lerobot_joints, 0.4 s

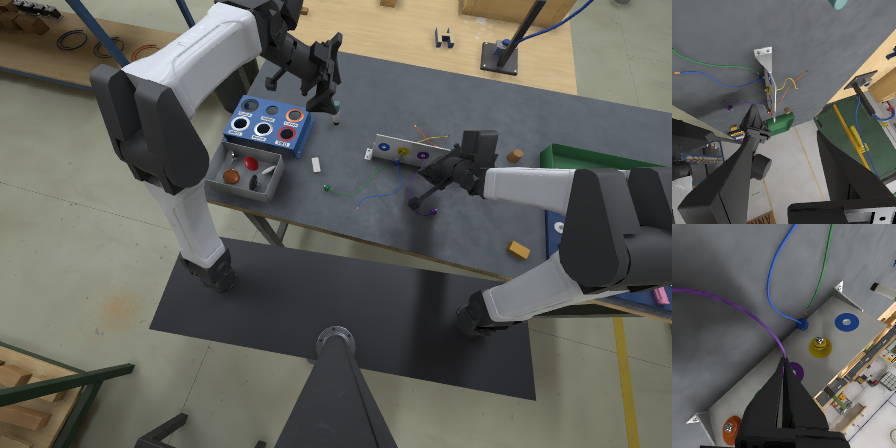R joints 11 10 135 -9 84 58, 445 -167 66, 66 24 -72, 46 63 63, 1. L joints 14 22 74 51 46 -67, 501 94 238, 20 -77 -60, 96 4 27, 75. Camera 9 9 680, 36 6 -93, 16 -99 0
{"right_j1.pos": 11.3, "right_j2.pos": 9.7, "right_j3.pos": 135.2, "right_j4.pos": -8.8, "right_j5.pos": 83.9, "right_j6.pos": 57.9, "right_grip.pos": 2, "left_j1.pos": 14.5, "left_j2.pos": 22.5, "left_j3.pos": 74.0, "left_j4.pos": 50.8, "left_j5.pos": 45.7, "left_j6.pos": -67.2, "left_grip.pos": 100}

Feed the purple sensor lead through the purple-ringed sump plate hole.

{"right_j1.pos": 11.3, "right_j2.pos": 11.6, "right_j3.pos": 135.2, "right_j4.pos": -11.3, "right_j5.pos": 83.8, "right_j6.pos": 57.9, "right_grip.pos": 0, "left_j1.pos": 14.5, "left_j2.pos": 22.5, "left_j3.pos": 74.0, "left_j4.pos": 50.8, "left_j5.pos": 45.7, "left_j6.pos": -67.2, "left_grip.pos": 100}
